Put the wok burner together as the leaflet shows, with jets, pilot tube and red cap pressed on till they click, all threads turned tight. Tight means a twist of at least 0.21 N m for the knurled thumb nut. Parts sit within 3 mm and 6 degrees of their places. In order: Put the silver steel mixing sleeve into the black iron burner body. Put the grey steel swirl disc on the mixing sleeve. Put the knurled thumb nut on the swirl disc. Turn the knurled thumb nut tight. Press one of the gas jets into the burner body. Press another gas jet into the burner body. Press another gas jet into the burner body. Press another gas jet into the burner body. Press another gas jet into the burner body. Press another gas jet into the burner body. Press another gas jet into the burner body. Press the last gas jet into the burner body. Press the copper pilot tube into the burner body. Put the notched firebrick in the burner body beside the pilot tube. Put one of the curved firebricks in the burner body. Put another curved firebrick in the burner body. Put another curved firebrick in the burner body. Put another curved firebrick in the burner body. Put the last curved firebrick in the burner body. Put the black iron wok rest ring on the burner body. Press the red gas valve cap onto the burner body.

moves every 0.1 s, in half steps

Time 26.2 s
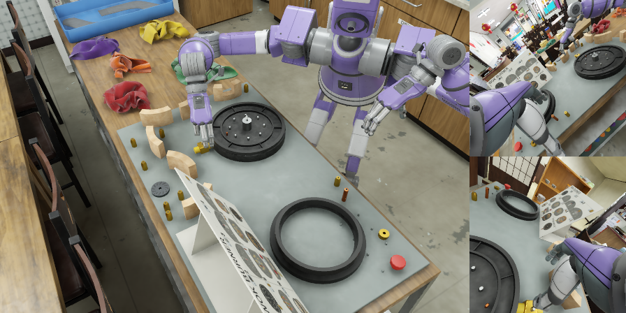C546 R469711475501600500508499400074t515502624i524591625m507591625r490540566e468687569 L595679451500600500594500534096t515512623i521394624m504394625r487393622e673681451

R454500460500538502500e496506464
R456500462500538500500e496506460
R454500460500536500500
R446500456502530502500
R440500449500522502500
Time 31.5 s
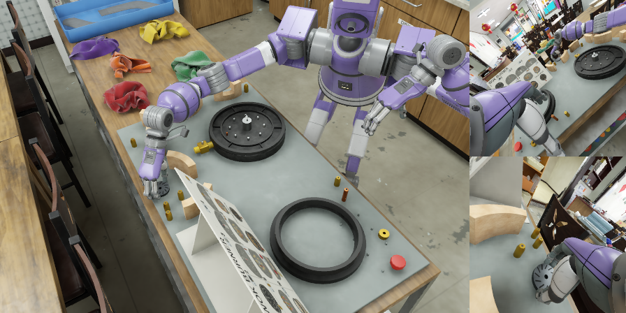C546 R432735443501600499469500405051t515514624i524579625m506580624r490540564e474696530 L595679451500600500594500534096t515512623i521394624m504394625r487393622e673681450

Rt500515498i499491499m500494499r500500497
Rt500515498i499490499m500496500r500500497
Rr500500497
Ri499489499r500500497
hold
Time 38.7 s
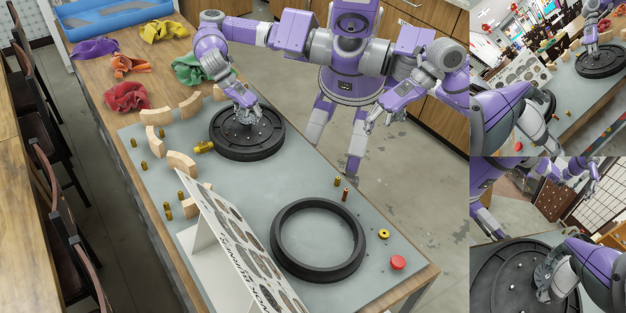C546 R502718504502600499584498446050t515514624i524579626m506579625r490543555e472677587 L595681448500600500594500534089t515506624i524404626m506400625r490460567e673682451

Rt500499500i500502500m500502500 L496528444t500487500i500512500m500512500
Rt500498500i500502500m500502500 L497532436500502500500t500488500i500511500m500512500
R500500500t500498500i500503500m500503500 L499534430t500487500i500511500m500512500
R500494500t500493500i500507500m500507500r500499503 L499534430498502500500t500486500i500511500m500512500
R500480500t500493500i499507500m500507500r500499505 L497536430t500488500i500505500m500512500
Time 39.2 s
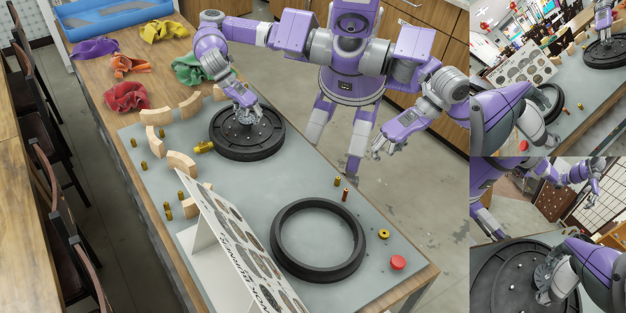C546 R502717504502600499584498446060t515509624i525585626m506585625r490542557e472677587 L595690430500600500594500533052t515487624i524421626m506418625r490460566e673688451

R494464496500502500500r500499506 L497534432t500496500i500505500m501505500
R476452488500510500500r500499506 L497534432500502500500t500498500i500503500m501505500
R454452478502516500500r500499505 L497536434i500502500m500501500
R434464467502522500500r500499504 L497538436498502500500t501484498i499508499m500509498r500499498
R418476463500530500500 L497544436t500498500i500501500m500501500r500499500
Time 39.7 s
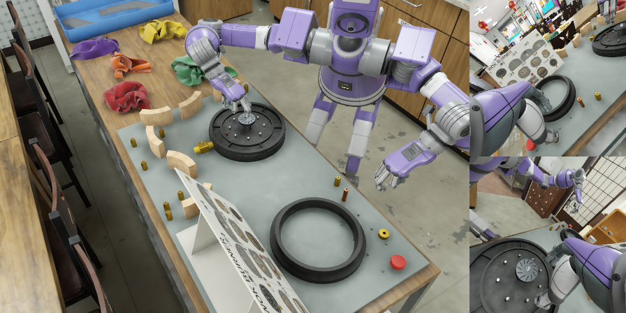C546 R490706498502600500576498435068t515505624i524588626m506588625r490540565e470681582 L594700412500600500595500531034t516477624i523428625m506428624r490460566e669692450

R410484465500532502500 L499550440
R408486473500532502500 L498556446500502500500r500500501
R406488485500530502500 L498562454
R404488499500530502500 L498562466498502500500
R406488511502530502500 L500558478e504516506
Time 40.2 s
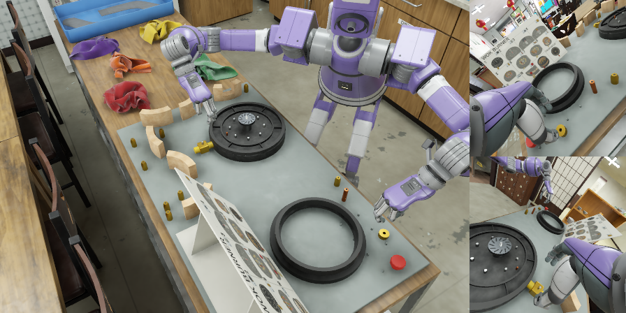C546 R465702494502600500553499415068t515505624i524588626m506588625r490540566e469685576 L594716399500600500596500530041t515481624i524426626m507425625r490459566e666698449

R408490521502530502500 L500552486
R416498523500528502500 L500536492
R426506523500526504500 L500526498
R452518516502516502500 L500514500
R474522510 L500510500
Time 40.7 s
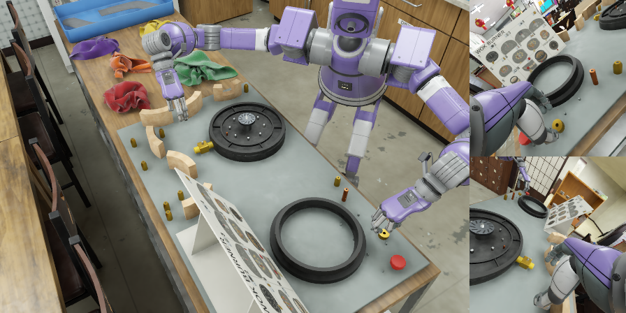C546 R446704499501600500534500406068t515505624i524588626m506588625r490540566e469684578 L594724397500600500596500530041t515481624i524426626m507425625r490459566e667701450

R488516504500502502500
hold
hold
hold
hold
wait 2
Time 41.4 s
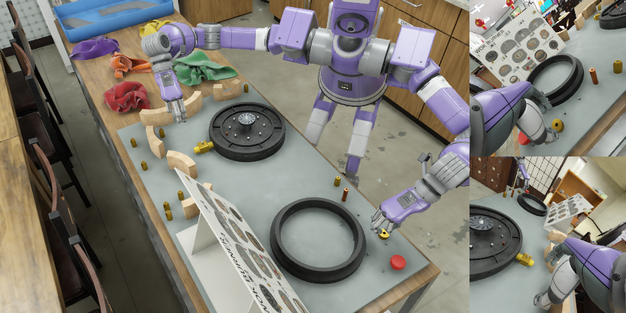C546 R445705499500600500534500406068t515505624i524588626m506588625r490540566e469683579 L594725397500600500595500530041t515481624i524426626m507425625r490459566e667701451

L500520498
L500540498502502500500t500496500i500504500m500503500
L500546498t500491500i500509500m500508500
L500538498t500487500i500513500m500512500
L500522500t500488500i500512500m500512500
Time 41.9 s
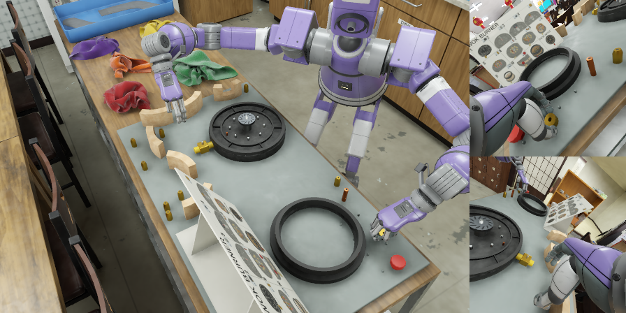C546 R445705499500600500534500406068t515505624i524588626m506588625r490540566e469683579 L594734397500600501596500529023t515473625i524435626m507434625r490459566e667705452

Lt500494500i500506500m500505500
Lt500499499i500503499m500501499
Lt501492497i499505498m499503498r500500499
Lt502485495i498508497m499506497r500500497
Lt502481494i498510497m499508497
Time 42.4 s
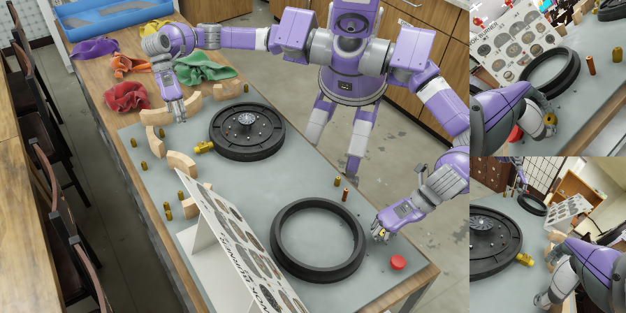C546 R445705499500600500534500406068t515505624i524588626m506588625r490540566e469683579 L594734397500600501596500529021t515472624i524437626m506436625r490459565e667705452

Lt502482495r500500497
Lr500500497
hold
Lr500500497
hold
Lt502485496i499509497m500505498r500499497
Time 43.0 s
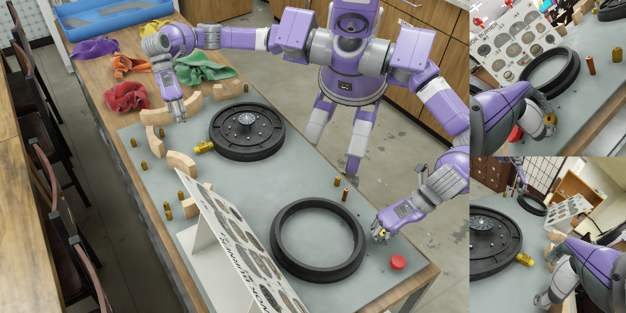C546 R445705499500600500534500406068t515505624i524588626m506588625r490540566e469683579 L594734397500600501596500529020t515471624i524437626m506437625r490459560e667705452

Lt501488497i499508498m500504499
Lr500499497
L500498500
L500482500r500499498
L498460500
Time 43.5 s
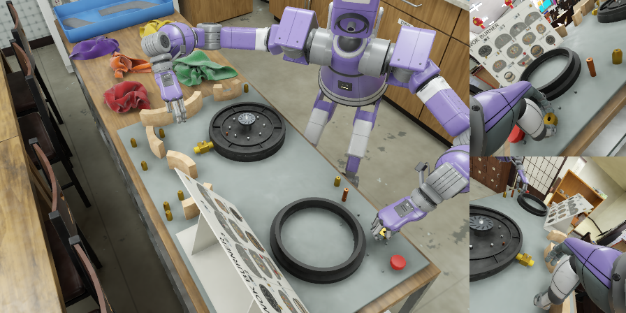C546 R445705499500600500534500406068t515505624i524588626m506588625r490540566e469683579 L594731397500600501596500529020t514472624i524437626m506437625r490458556e667705452

L496432504
L490416512500502500500t502486496i498509497m500506497
L480408526500506500500t502484496i498510497m500507497
L466412540500508500500t502483495i498511496
L452430556500508500500e476472484
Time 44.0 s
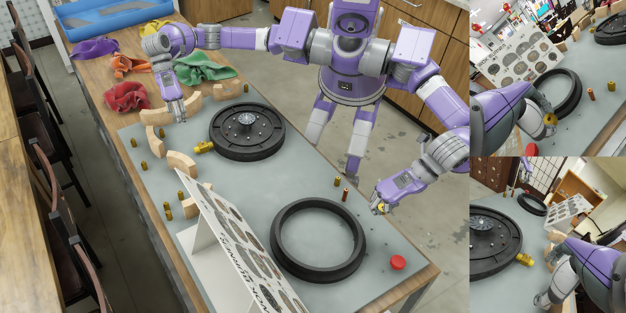C546 R445705499500600500534500406068t515505624i524588626m506588625r490540566e469683579 L588709404500600500597500525020t514472624i524437626m506437625r490457556e663697447

L441450568500508500500
L437474575500508500500i498510497
L433490579500508500500
L431496579500508500500
L431498581502508500500
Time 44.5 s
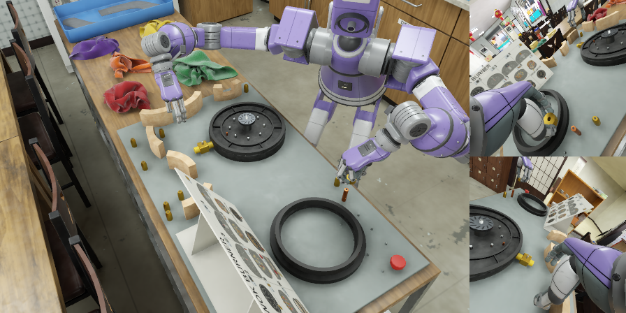C546 R445705499500600500534500406068t515505624i524588626m506588625r490540566e469683579 L572704423501600500598500518020t514472624i524437626m506437625r490457556e654696444

L431500581502508502500
L431500581500510502500
L431500581500510500500
L431500581500508500500e436494491
L431500581500508500500
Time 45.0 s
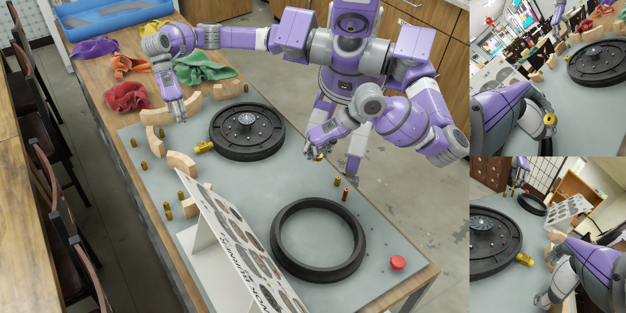C546 R445705499500600500534500406068t515505624i524588626m506588625r490540566e469683579 L550704447500600500600500509020t514472624i524437626m506437625r490457556e638696441

L431500581502508500500
L431500581502508502500
L433500579500508502500
L433498579500508500500
L433500579500508500500
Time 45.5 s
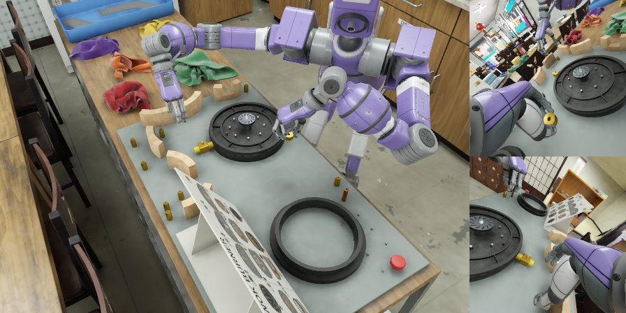C546 R445705499500600500534500406068t515505624i524588626m506588625r490540566e469683579 L531704469501600500600499502020t514471624i524437626m506437625r490457556e616694442

L431500579500508502500
L431500581500508502500
L433500581500508500500
L431500581500508500500e424476535
L433504577500508502500e440458529
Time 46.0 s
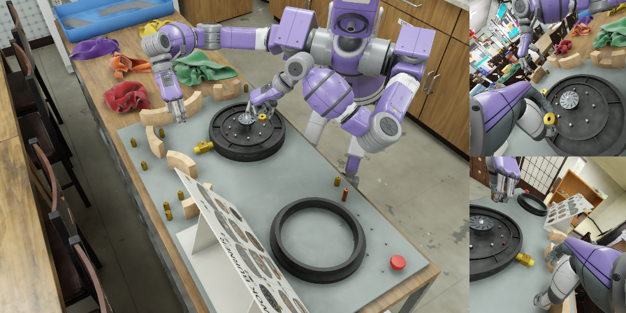C546 R445705499500600500534500406068t515505624i524588626m506588625r490540566e469683579 L512704491501600500600499494020t514471624i524437626m506437625r490457556e593690450

L437510575500508502500e450442528
L449514560e466444522
L464518544e476454518
L480518524502502502500e490472508
L490518512e498486502
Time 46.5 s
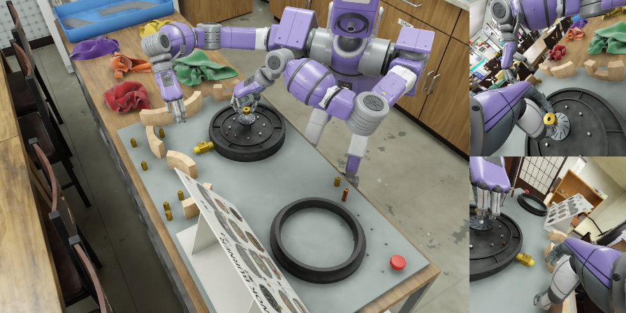C546 R445705499500600500534500406068t515505624i524588626m506588625r490540566e469683579 L501709504500600500600500490020t514471624i524437626m506437625r490457556e584677456

L496516502e500490500
L500510500t503488497i499509497m500504498e506490496
hold
hold
Lt501488497m500504499
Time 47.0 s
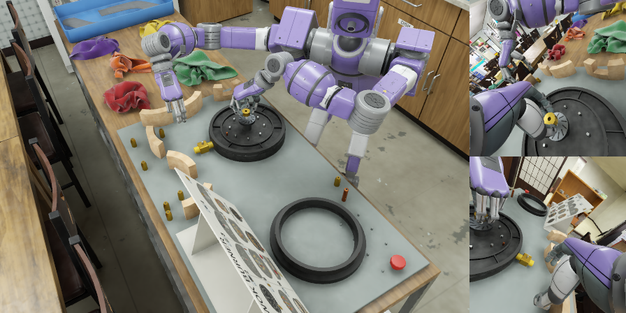C546 R445705499500600500534500406068t515505624i524588626m506588625r490540566e469683579 L501711504500600500600500490020t515472624i524437626m506437625r490457556e584675456

hold
hold
Lt502486496i498509497
Lm500505498
hold
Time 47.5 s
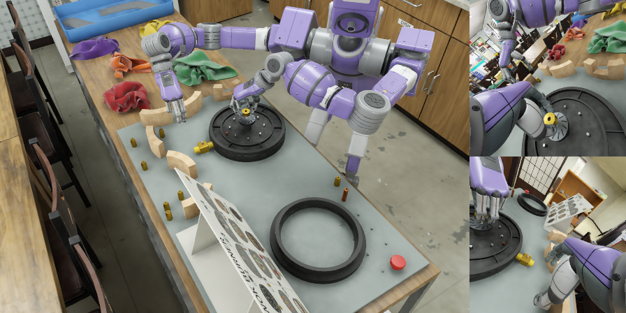C546 R445705499500600500534500406068t515505624i524588626m506588625r490540566e469683579 L501711504500600500600500490020t515472624i524437626m506437625r490457556e584676456

Li498510497
Lt502485496
hold
L500504498502500502500m500506498e502496498
L502506498e508494494
L504508498502500502500e506492496
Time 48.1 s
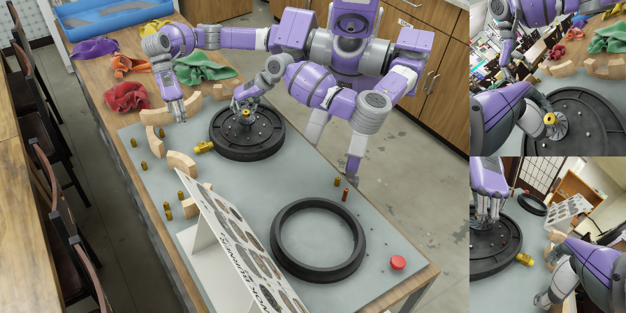C546 R445705499500600500534500406068t515505624i524588626m506588625r490540566e469683579 L501712504499600501600501490020t515472624i524437626m506437625r490457556e585675455

L502508500e504488498
L500510500e504488498
L500508500e502488500
L500500500t501485496m500504498e500502500
Lt501488497i499509498m500503499
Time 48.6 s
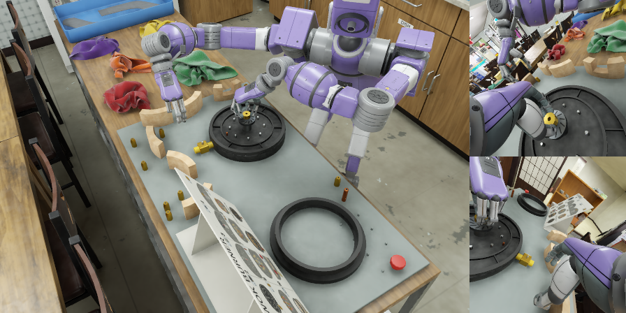C546 R445705499500600500534500406068t515505624i524588626m506588625r490540566e469683579 L501713504498600502600502490020t515472624i524437626m506437625r490457556e586673454

hold
hold
Li498509497
hold
hold
